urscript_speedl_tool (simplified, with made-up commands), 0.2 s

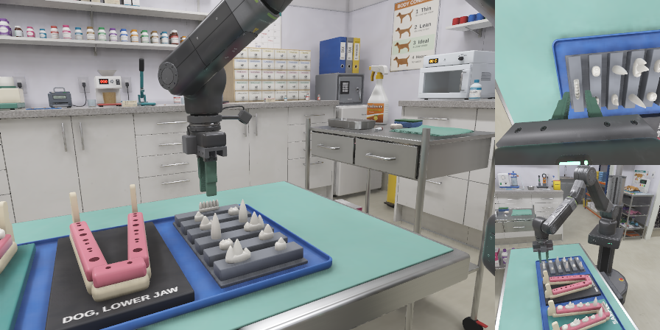R -87 189 667, 0 100 0, 45 -1 -89, 28. Base. Camera 269, 0 21 98, 100 2 0

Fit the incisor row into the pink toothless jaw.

speedl(in_tool([0.002, -0.004, 0.104, 0.00, 0.00, 0.00]), a=5)
rq_move(189)
set_base([0.000, 0.000, 0.00])
